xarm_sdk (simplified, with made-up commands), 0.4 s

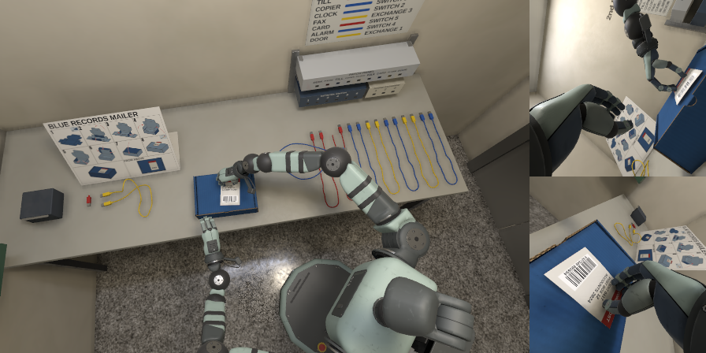R 672 -119 935, 2 1 -100, 83 56 2, 27, tips 10 20 104, 18 60 106, 3 60 105, -11 60 102. L 622 57 1002, 74 -40 -53, -31 51 -81, 20, tips 13 -23 105, 18 -56 105, 4 -56 105, -10 -56 102. Base. Camera 323 131 2084, 20 -29 -94, -82 -57 0
right.set_servo_cartesian([672.0, -118.9, 935.5, 178.8, -0.1, 124.1])
right.set_gripper_position(287)
right.move_thumb(10.3, 19.8, 104.5)
right.move_index(17.6, 59.7, 105.5)
right.move_middle(3.3, 59.5, 104.9)
right.move_ring(-10.7, 59.7, 101.6)
left.set_servo_cartesian([622.3, 57.5, 1002.4, -123.5, 14.7, -127.9])
left.set_gripper_position(216)
left.move_thumb(12.6, -22.8, 104.8)
left.move_index(17.7, -56.0, 104.8)
left.move_middle(3.7, -55.8, 104.9)
left.move_ring(-10.2, -55.6, 102.1)
base.move(0.0, 0.0, 0.0)

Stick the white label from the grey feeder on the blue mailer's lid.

right.set_servo_cartesian([652.5, -95.2, 932.3, 178.7, -0.2, 124.1])
right.set_gripper_position(275)
right.move_thumb(13.7, 20.7, 104.3)
right.move_index(17.6, 60.1, 106.2)
right.move_middle(3.3, 59.7, 105.1)
right.move_ring(-10.8, 59.6, 101.7)
left.set_servo_cartesian([622.7, 57.6, 1002.2, -123.6, 14.8, -127.9])
left.set_gripper_position(213)
left.move_thumb(12.5, -23.4, 104.6)
left.move_middle(3.8, -55.9, 104.8)
left.move_ring(-10.2, -55.7, 102.1)
base.move(0.1, 0.1, 0.0)
